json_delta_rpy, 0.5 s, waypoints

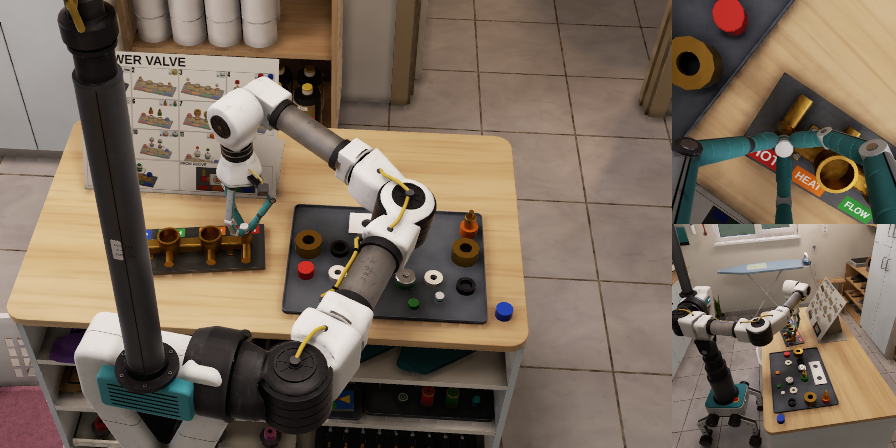R 548 32 71, 0 0 -100, -34 94 0, 13, tips 0 -13 199, 11 6 199, -11 6 198. Base. Camera -690 -415 1495, 66 14 -74, 21 -98 1

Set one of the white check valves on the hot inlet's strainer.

{"arm": {"position": {"x": -0.3, "y": 0.3, "z": -1.8}, "rotation": {"roll": -0.1, "pitch": 0.0, "yaw": -0.1}, "grip": 0.12, "thumb": {"thumb_x": 0.0, "thumb_y": -4.7, "thumb_z": 0.3}, "index": {"index_x": 3.1, "index_y": 1.8, "index_z": 0.5}, "middle": {"middle_x": -3.4, "middle_y": 1.7, "middle_z": 0.9}}, "base": {"forward": 0.0, "left": 0.4, "turn_left": 0.0}}
